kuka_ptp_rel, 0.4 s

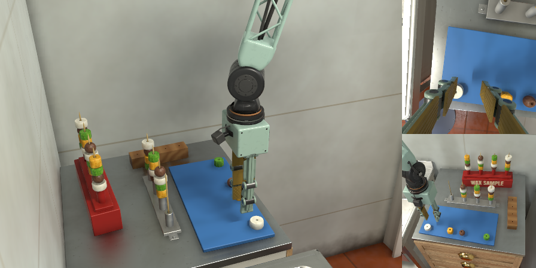R joints -64 38 125 -1 16 -24, 302 559 989, 1 1 -100, 100 -2 1, 52. Torso joints 255. Camera -581 931 1689, 85 -25 -47, -30 -95 -3

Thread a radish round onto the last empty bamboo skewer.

PTP_REL {A1 -1.12, A2 -0.11, A3 4.16, A4 -0.60, A5 -3.95, A6 2.24}
